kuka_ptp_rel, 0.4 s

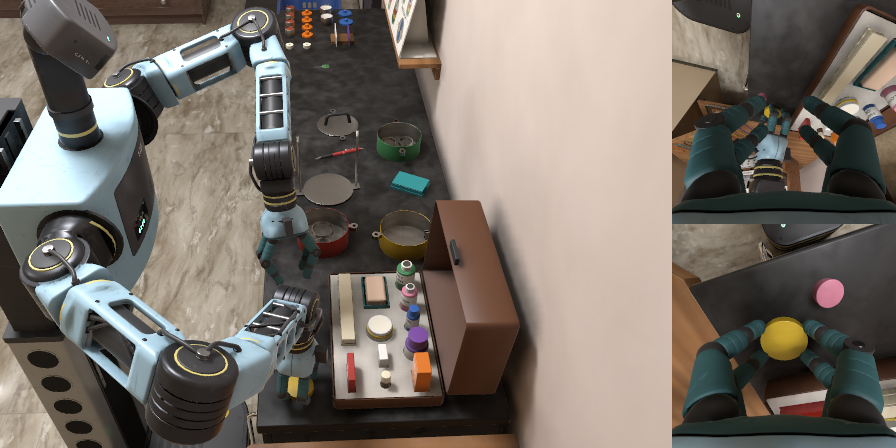R joints 97 49 -125 119 79 -62 -4, 382 -186 14, 0 0 -100, 26 97 0, 37, tips 19 -26 131, 19 27 131, -19 26 131, -19 -26 131. L joints 109 28 -110 121 -87 53 107, 371 -24 149, 9 -33 -94, 97 26 0, 37, tips 19 27 131, 19 -26 131, -19 -26 131, -19 26 131. Torso joints 711. Base. Camera 416 -837 1013, 4 74 -68, 100 -5 0

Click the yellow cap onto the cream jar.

R: PTP_REL {A1 0.59, A2 0.29, A3 0.30, A4 0.45, A5 0.54, A6 -0.57, A7 -0.12}
R: GRIP(20.6)
R: SET_thumb({thumb_x 0.0, thumb_y 2.3, thumb_z -0.8})
R: SET_index({index_x 0.0, index_y -3.9, index_z -1.7})
R: SET_middle({middle_x 0.0, middle_y -4.3, middle_z -1.7})
R: SET_ring({ring_x 0.0, ring_y 3.8, ring_z -1.7})
L: PTP_REL {A1 0.02, A2 0.02, A3 -0.01, A4 0.08, A5 -0.06, A6 -0.01, A7 0.08}
L: GRIP(37.6)
